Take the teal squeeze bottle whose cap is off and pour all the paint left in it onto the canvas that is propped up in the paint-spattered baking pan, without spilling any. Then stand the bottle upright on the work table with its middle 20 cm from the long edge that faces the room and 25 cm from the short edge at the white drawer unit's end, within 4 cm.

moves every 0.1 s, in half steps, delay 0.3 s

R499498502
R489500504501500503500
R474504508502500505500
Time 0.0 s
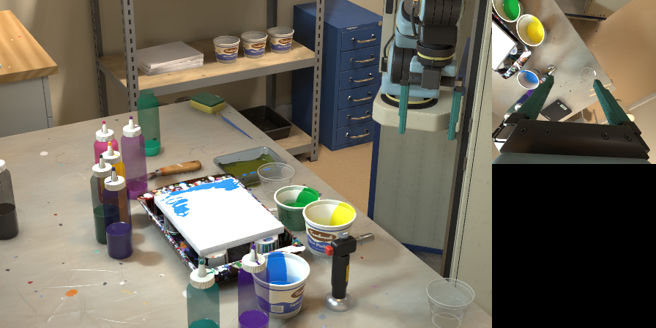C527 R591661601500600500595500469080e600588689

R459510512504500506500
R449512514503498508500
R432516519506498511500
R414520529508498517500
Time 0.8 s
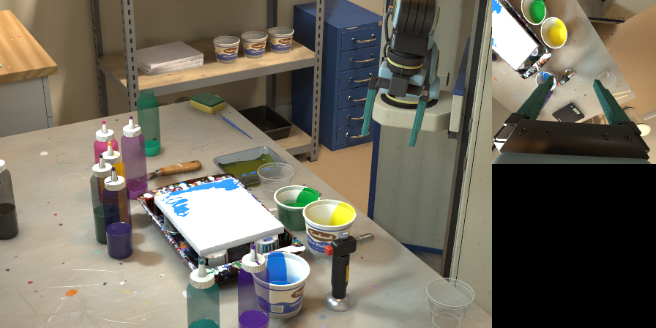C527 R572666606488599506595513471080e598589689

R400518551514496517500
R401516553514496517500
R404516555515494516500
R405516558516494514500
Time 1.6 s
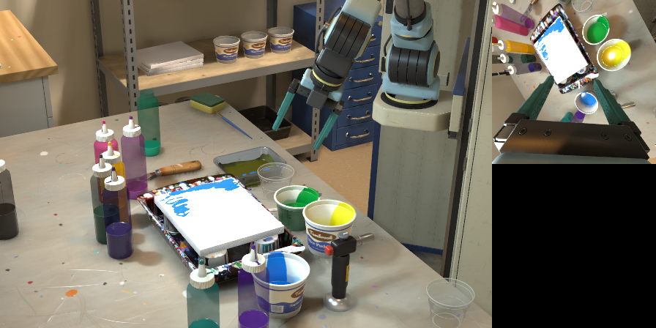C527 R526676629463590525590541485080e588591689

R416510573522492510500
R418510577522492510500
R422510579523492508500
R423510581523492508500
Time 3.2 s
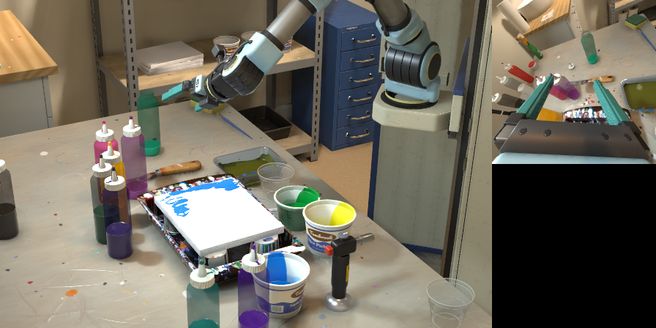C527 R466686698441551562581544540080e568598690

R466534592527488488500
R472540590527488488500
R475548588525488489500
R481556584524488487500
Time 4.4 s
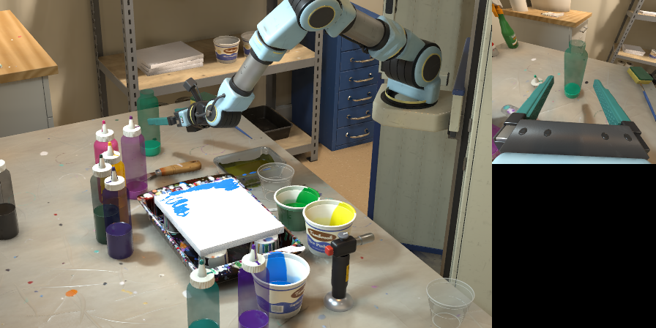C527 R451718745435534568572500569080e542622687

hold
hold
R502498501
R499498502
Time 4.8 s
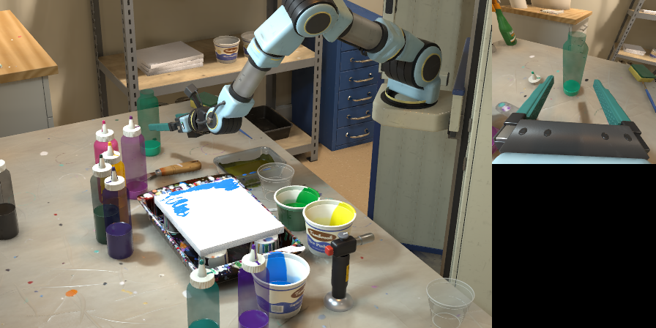C527 R451721746435534568572500569080e540626686

R496500505
R491502511
R482506520
R473510530498498499500
R465514537
R459514541
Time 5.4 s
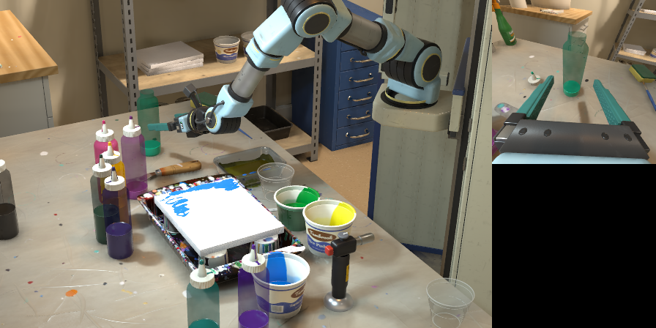C527 R450721747435534568572500569080e539626687

R461514542
R465514539
R471510531500500500500
R476508524
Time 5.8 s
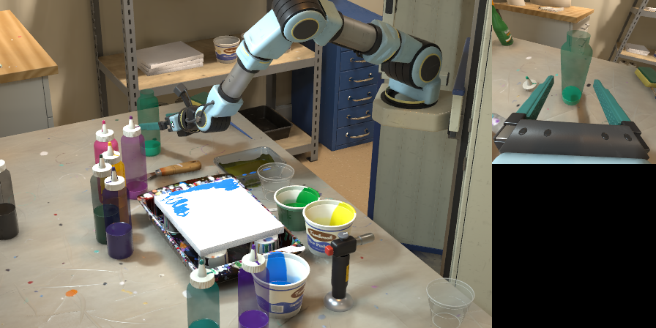C527 R442724754435535567572500570080e534631691

R484504515
R491502509
hold
R499498502
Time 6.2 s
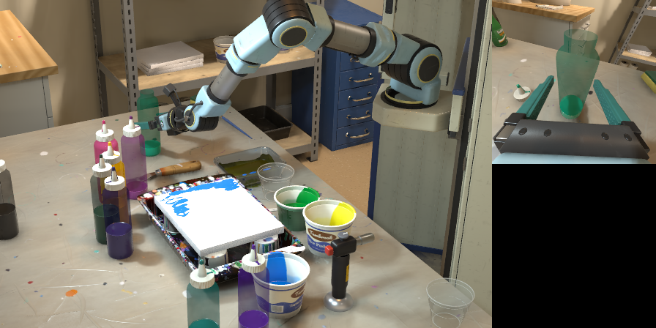C527 R435727761435535567572500569080e529636695

R502498501500500500470
hold
hold
hold
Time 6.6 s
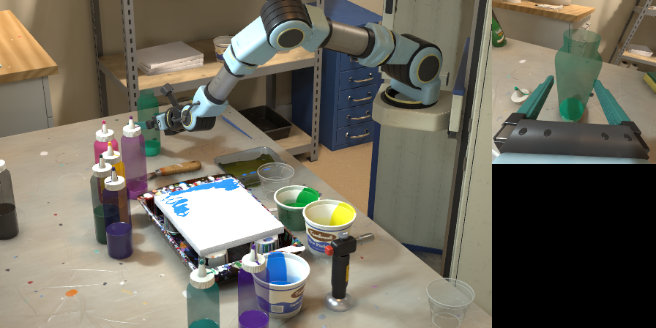C527 R434728762435535567572500570080e528637696

R500498500
hold
hold
hold
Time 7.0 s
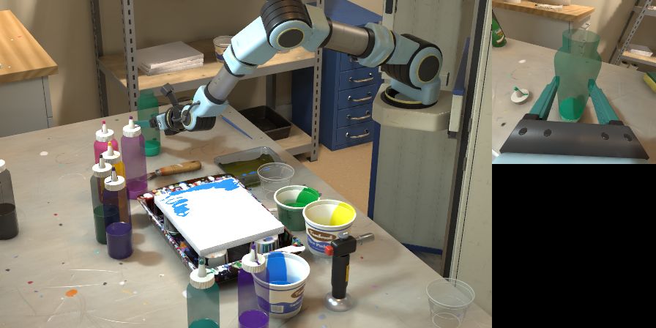C527 R434728762435535567572500569057e528637696

R502498501500500500490
hold
hold
R502496501
hold
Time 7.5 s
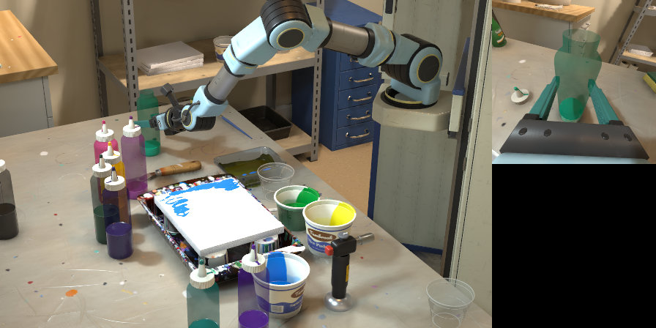C527 R434728762435535567572500569057e528637696

hold
R502496501
R502488501
R503478499
R504458495500498500500
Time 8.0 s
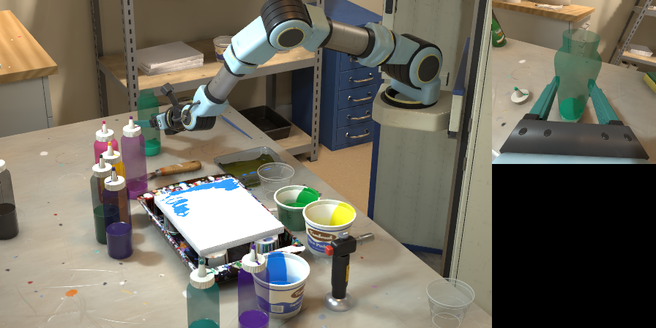C527 R434727762435535567572500569057e528636696

R509440489499496502500
R522426477498494504500
R532420460498490504500
R540428441496488505500
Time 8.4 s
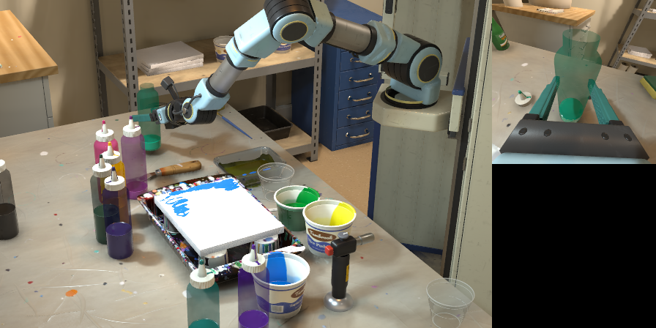C527 R435721762434535567571500570057e530633696

R546442429493486506500
R548456419493484506500
R548464414492484507500
R548472410490484507500
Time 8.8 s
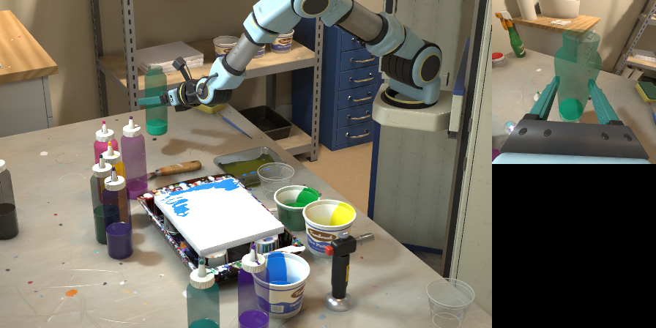C527 R442706751428534560565504576057e541617694

R544478408489484506500
R542484405489486506500
R542488405488486508500
R541490402488486508500
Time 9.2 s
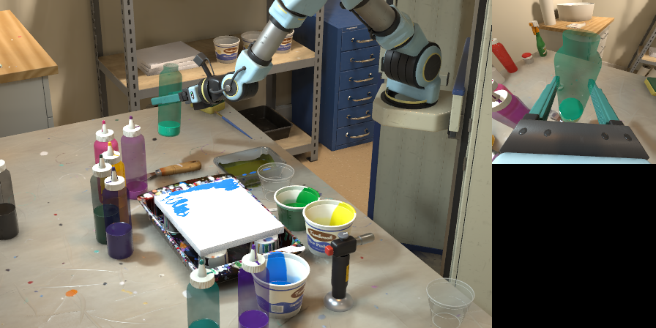C527 R454698730419534547554514583057e557603693

R536492402486488507500
R533496399484488506500
R532498400484488506500
R532502400485488504500
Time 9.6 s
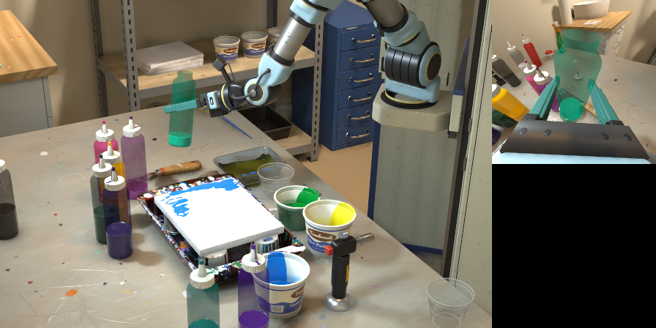C527 R461697711413534536545523586057e564600691

R531502400483488503500
R527502398482490505500
R525504397480490504500
R523506396480490504500
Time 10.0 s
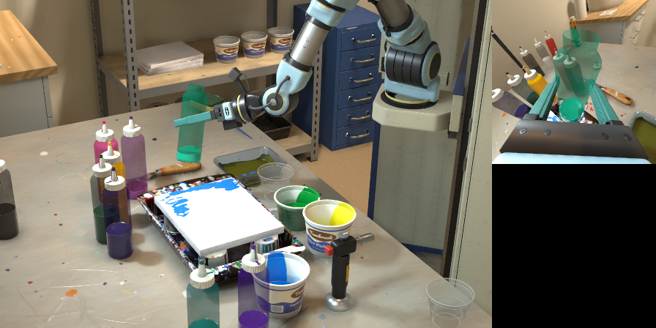C527 R468697689409534525536535586057e570598688

R525506397481490502500
R523508398481492502500
R521508397479492502500
R518508403479492502500
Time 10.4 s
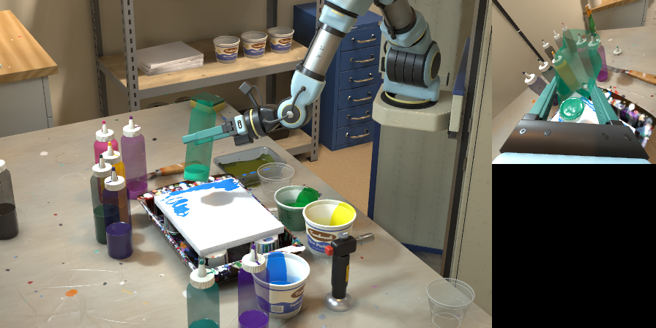C527 R474698667407534513529548583057e574600683

R517506411481492502500
R513508424485494500500
R510504441487496499500
R508502459491496500500
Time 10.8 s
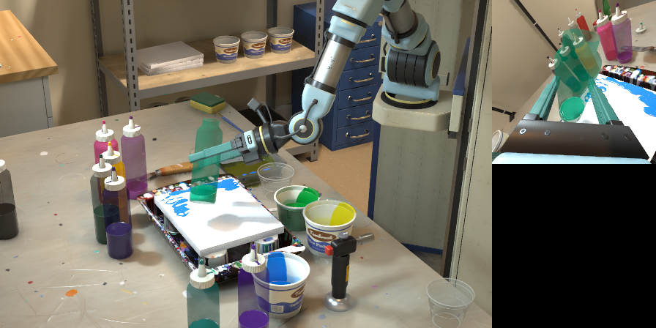C527 R478700645406534503524560576057e576603677

R505502476493498501500
hold
R501498498
R499496502500498500500
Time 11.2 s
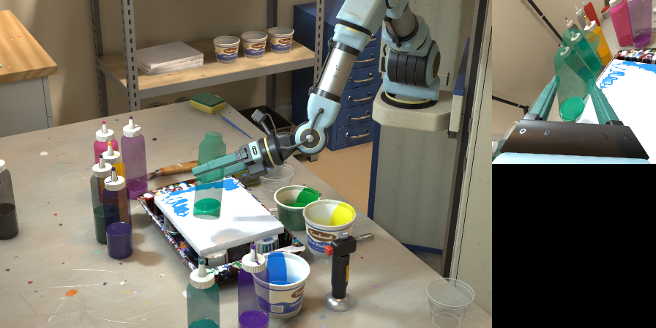C527 R480702634406534497522566572057e576607673

hold
R501498503
hold
hold
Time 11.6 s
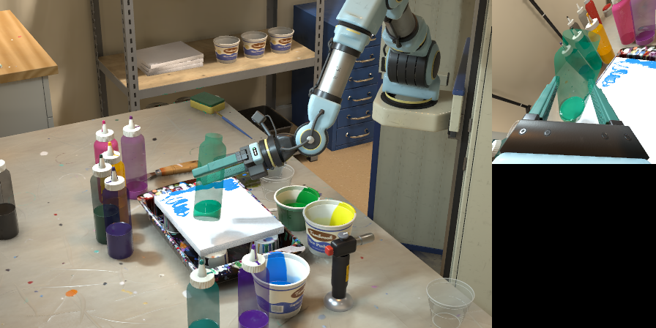C527 R480701633406534496521567572057e576607673

hold
hold
hold
hold
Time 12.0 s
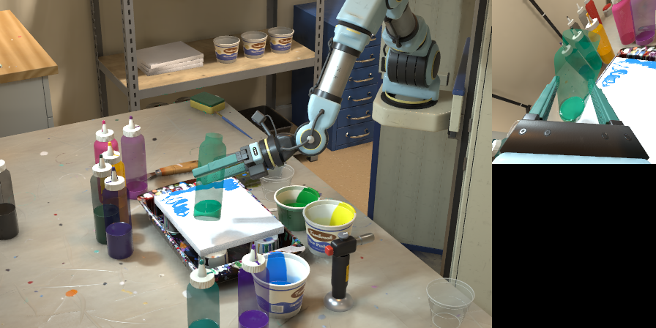C527 R480702633406534496521566572057e576607673

hold
R500500500498502499500
R499502497494504499500
R498506495487506500500
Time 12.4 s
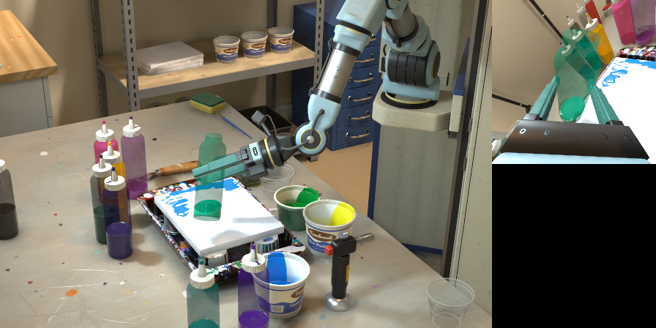C527 R480702633406534496521566572057e576607673

R495510491480506500500
R494514489474508499500
R494514489470512499500
R494514489467512500500
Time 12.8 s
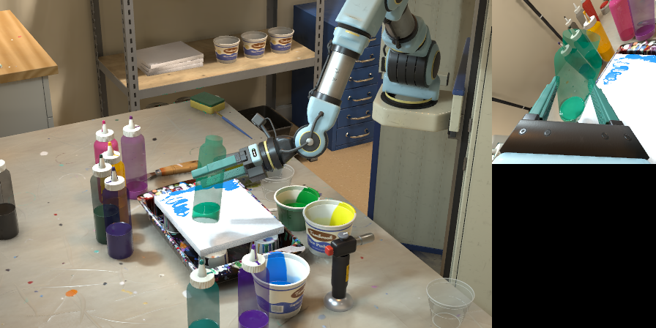C527 R480703632406534497524571566057e576608672

R492514490465512499500
R491514491465512499500
R493512492466512502500
R492508494466512502500
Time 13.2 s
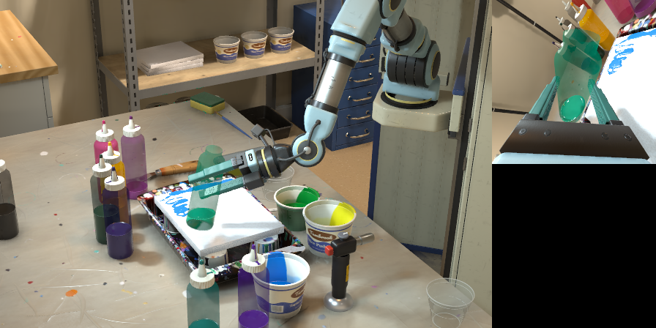C527 R478707629406534497529585543057e572612670

R494506495466512502500
R493504497466512502500
R492502498466510502500
R490496502466510502500
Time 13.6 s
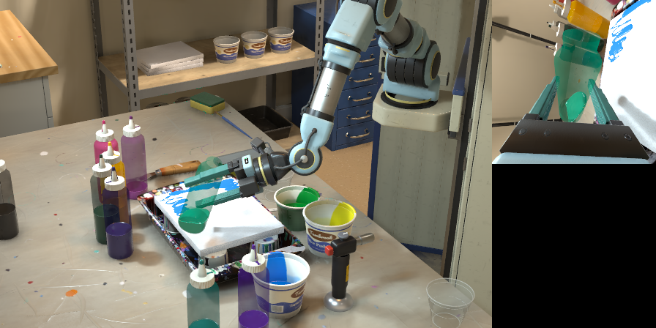C527 R476709627405532497531594517057e569615669

R494494504465510504500
R494492504465510504500
R493488506465510504500
R493486506465510504500
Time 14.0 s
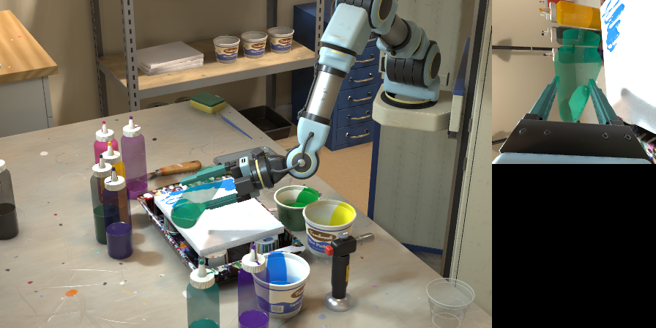C527 R474709627404529497530595490057e567617669

R497486507465510504500
R496484509465510504500
R495482511465510504500
R495482515465508504500
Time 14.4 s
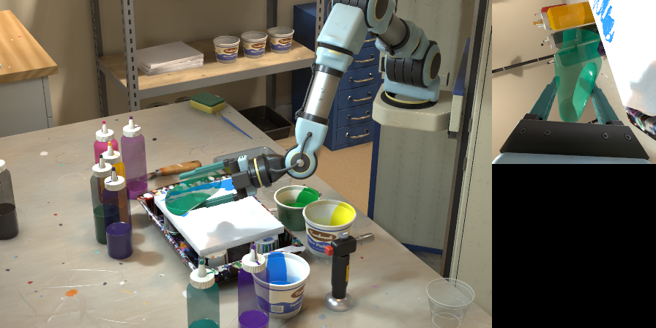C527 R473708628404526497526591467057e566617670

R497482516467508505500
R500482515466508506500
R500482515464508506500
R499482517464506506500
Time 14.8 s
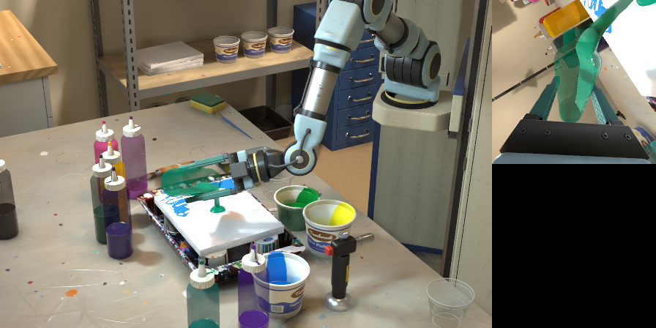C527 R472704631403523497520579443057e564615672

R500482520466506506500
R502484521466506506500
R501484522466506506500
R502486521468504507500
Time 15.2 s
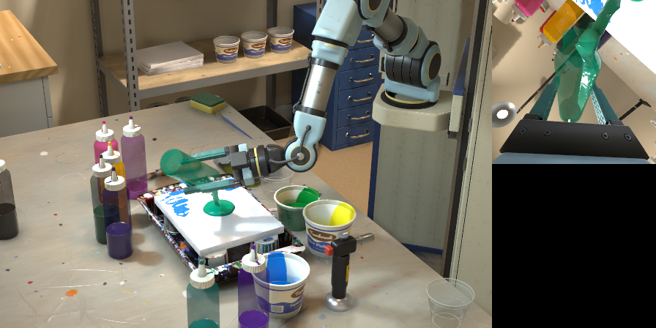C527 R472701634402518497514562423057e563614675

R502488519471504506500
R501490516476504504500
R500490513480502504500
R502494510486502502500
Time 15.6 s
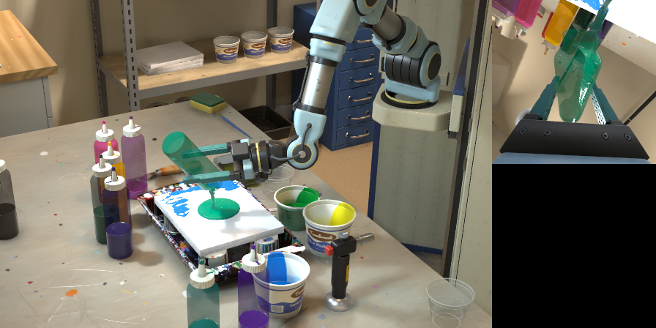C527 R472698639401511497508540409057e561612677

R502496505491502500500
R501498503
R501498503499500502500
hold
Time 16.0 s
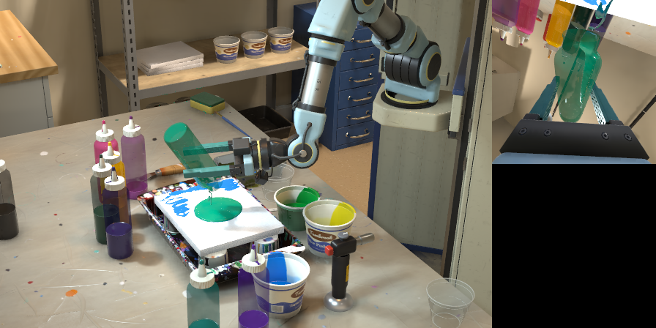C527 R472697641400509497506530405057e561612678

hold
hold
R500498500
hold
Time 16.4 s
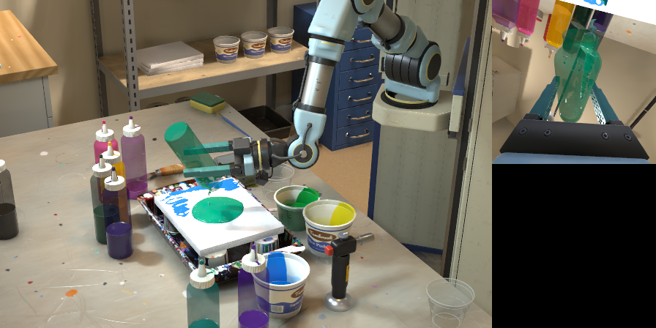C527 R472696641400509497505529404057e561612678

hold
hold
hold
hold
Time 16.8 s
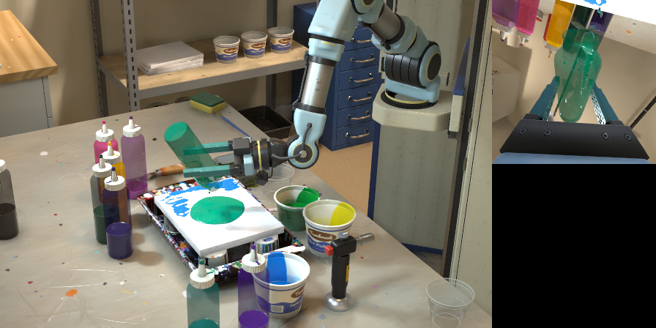C527 R472696641400509497505529404057e561612678

hold
hold
hold
hold
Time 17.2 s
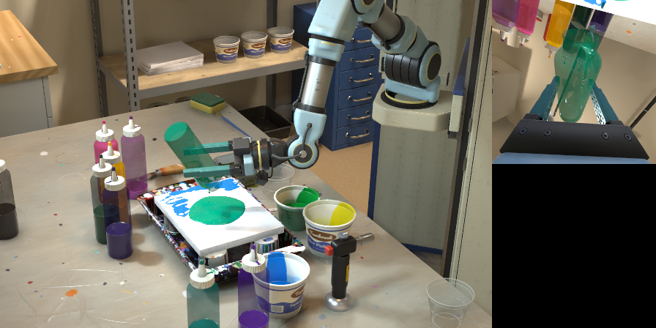C527 R472696641400509497505529404057e561612678

hold
hold
hold
hold
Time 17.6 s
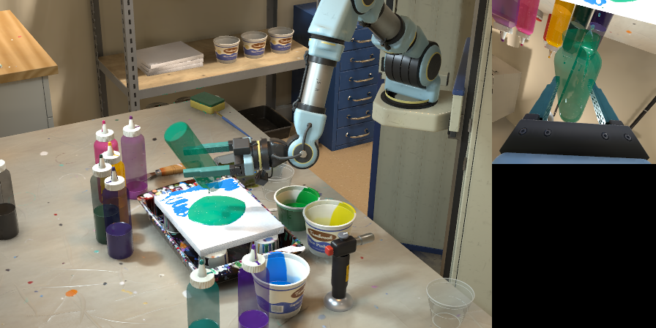C527 R472696641400509497505529404057e561612678

hold
hold
hold
hold
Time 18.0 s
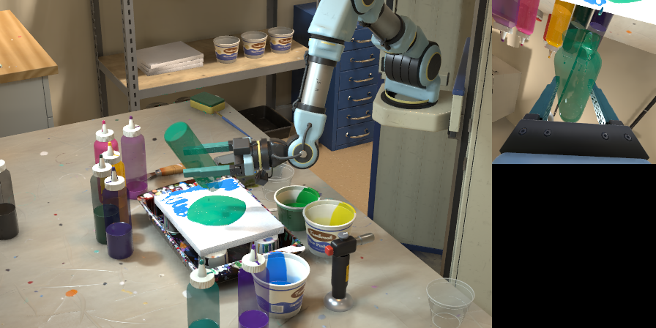C527 R472696641400509497505529404057e561612678

hold
hold
hold
hold
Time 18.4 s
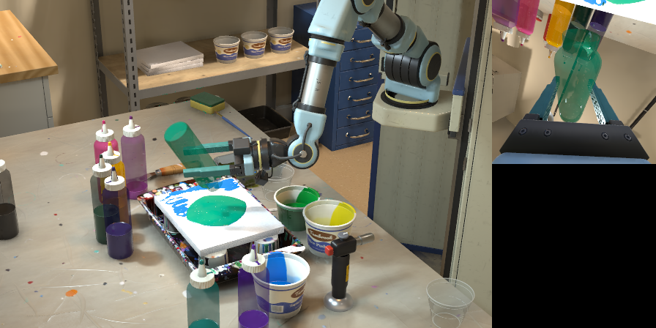C527 R472696641400509497505529404057e561612678

hold
hold
hold
hold
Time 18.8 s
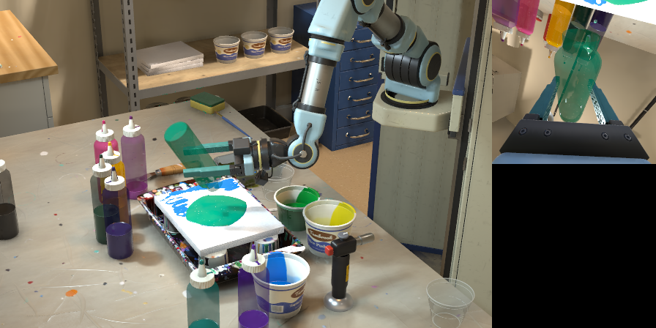C527 R472696641400509497505529404057e561612678

hold
hold
hold
hold
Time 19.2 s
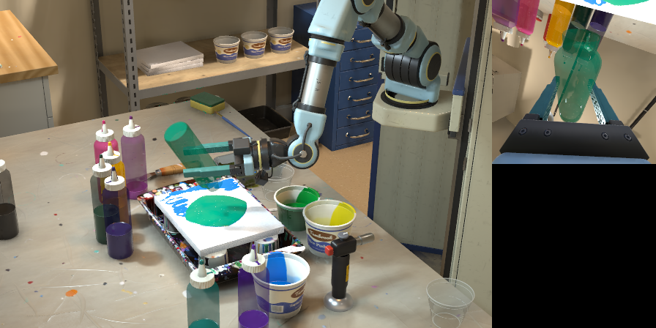C527 R472696641400509497505529404057e561612678

hold
hold
hold
hold
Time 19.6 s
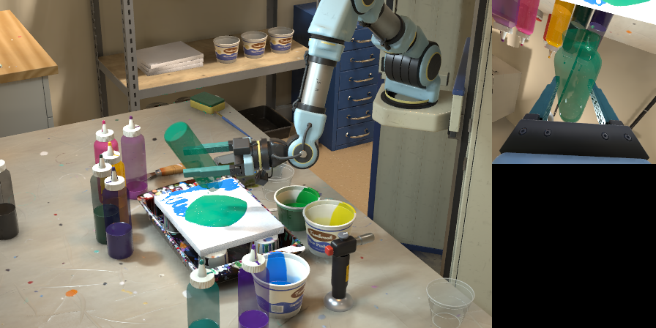C527 R472696641400509497505529404057e561612678

hold
hold
hold
hold
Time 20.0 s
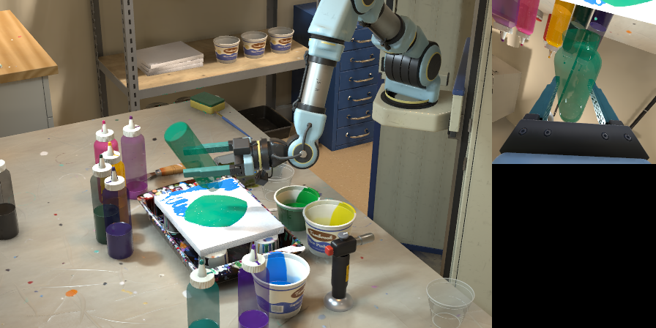C527 R472696641400509497505529404057e561612678

hold
hold
hold
hold
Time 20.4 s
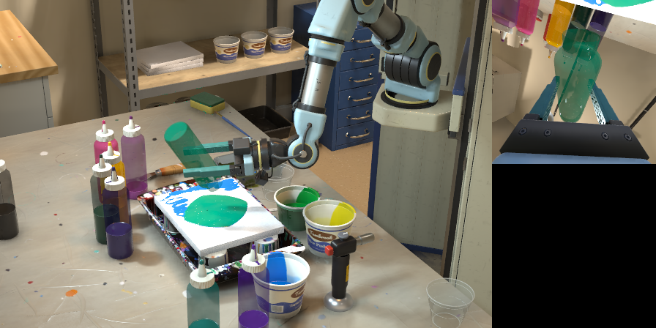C527 R472696641400509497505529404057e561612678

hold
hold
hold
hold
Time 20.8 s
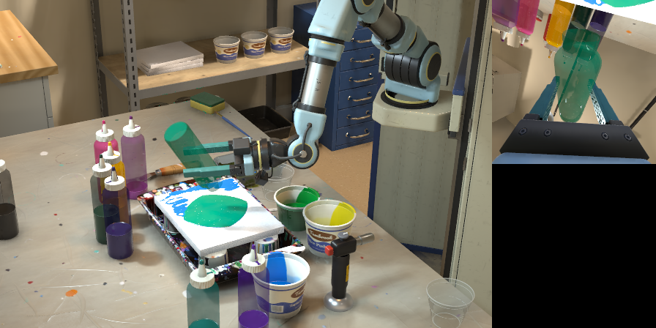C527 R472696641400509497505529404057e561612678

hold
hold
hold
hold
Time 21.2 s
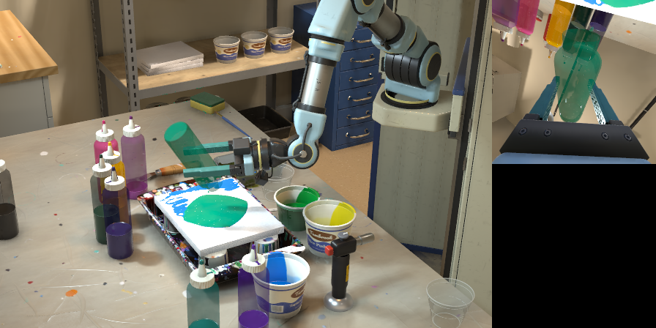C527 R472696641400509497505529404057e561612678

hold
hold
hold
hold
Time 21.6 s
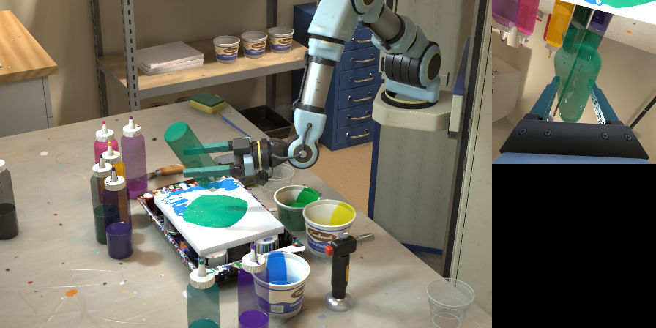C527 R472696641400509497505529404057e561612678

hold
hold
hold
hold
